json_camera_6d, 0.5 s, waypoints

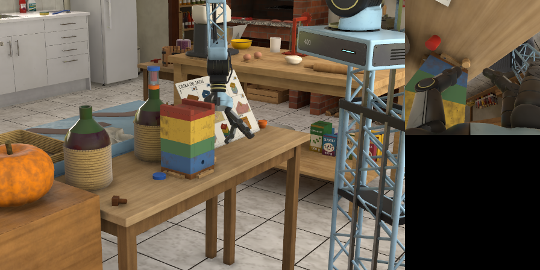R 60 12 2290, 0 100 -3, 100 0 -2, 46, tips 0 -36 176, 30 122 159, 0 34 178, -30 125 157. Base. Camera 752, 1 -96 -28
{"arm": {"position": [0.060, 0.012, 2.290], "rotation": [0.016, 0.032, 0.999, 1.000, 0.002, -0.016], "gripper": 0.046, "thumb": [0.000, -0.036, 0.176], "index": [0.030, 0.122, 0.159], "middle": [0.000, 0.034, 0.178], "ring": [-0.030, 0.125, 0.157]}, "base": [0.000, 0.000, 0.000]}

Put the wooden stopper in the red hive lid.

{"arm": {"position": [0.042, 0.039, 2.267], "rotation": [0.254, 0.013, 0.967, 0.964, 0.072, -0.255], "gripper": 0.046, "thumb": [0.000, -0.036, 0.176], "index": [0.030, 0.125, 0.157], "middle": [0.000, 0.034, 0.178], "ring": [-0.030, 0.125, 0.156]}, "base": [0.000, 0.000, 0.000]}
